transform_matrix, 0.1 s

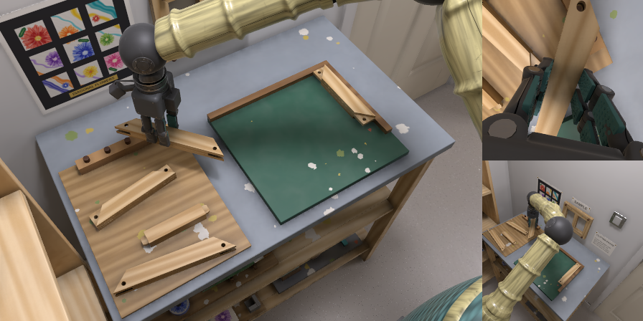R 790 49 111, 1 1 -100, 52 -85 -1, 36. Base. Camera 232 304 890, 41 -36 -84, -66 -75 0
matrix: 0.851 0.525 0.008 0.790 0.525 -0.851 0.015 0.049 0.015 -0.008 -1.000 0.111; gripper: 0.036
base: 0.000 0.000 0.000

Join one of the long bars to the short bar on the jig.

matrix: 0.989 0.150 0.002 0.781 0.150 -0.989 0.005 -0.006 0.003 -0.004 -1.000 0.111; gripper: 0.000
